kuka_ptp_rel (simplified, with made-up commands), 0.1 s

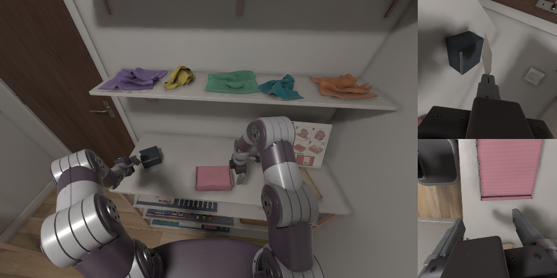R joints -5 43 8 99 0 30 -94, 475 -156 153, 0 0 -100, 99 15 -1, 92. L joints 35 25 57 75 -43 -45 120, 558 412 197, 89 4 -45, 43 24 87, 0. Torso joints 779. Base. Camera 22 0 859, 72 -1 -70, -1 -100 0

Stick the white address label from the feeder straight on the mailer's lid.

R: PTP_REL {A1 -0.01, A2 -0.15, A3 0.05, A4 0.18, A5 0.00, A6 -0.12, A7 0.01}
L: PTP_REL {A1 0.06, A2 -0.14, A3 0.07, A4 0.13, A5 -0.02, A6 -0.09, A7 -0.04}
L: GRIP(0.0)
